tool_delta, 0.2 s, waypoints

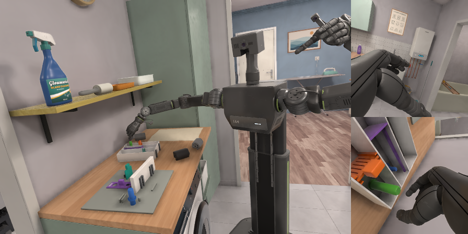R -364 415 1328, -55 77 31, -35 13 -93, 17, tips 12 18 105, 13 60 106, 6 37 62, -8 34 56, -18 33 50. L 347 -22 545, -91 40 -12, 2 34 94, 81, tips 13 10 103, 18 -89 104, 3 -89 105, -11 -90 102, -24 -88 86. Base. Camera 521, -3 23 97, 99 12 0

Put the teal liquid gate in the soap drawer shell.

R500500501500500500501t500500500i500500500m500500500r500500500l500500500 L501500501 B500500500
